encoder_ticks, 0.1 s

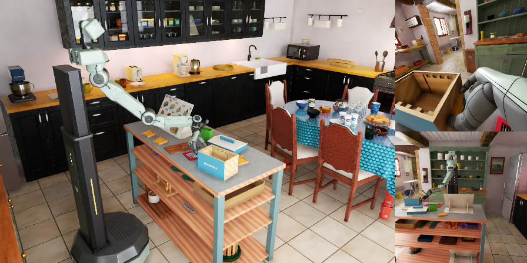R joints 29 39 47 -54 -98 157, 521 -491 87, 7 -69 -72, -99 -11 1, 45, tips 20 12 149, 20 98 150, 8 53 77, -13 51 68. Torso joints 732. Base. Camera -694 -1856 1007, 60 70 -39, 76 -65 -1
2381,2495,2586,1434,936,3838,45,20,12,149,20,98,150,8,53,77,-13,51,68,732,0,0,2048

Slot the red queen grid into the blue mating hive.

2378,2486,2612,1432,923,3826,43,19,14,149,20,99,150,8,51,86,-13,48,76,732,0,0,2048
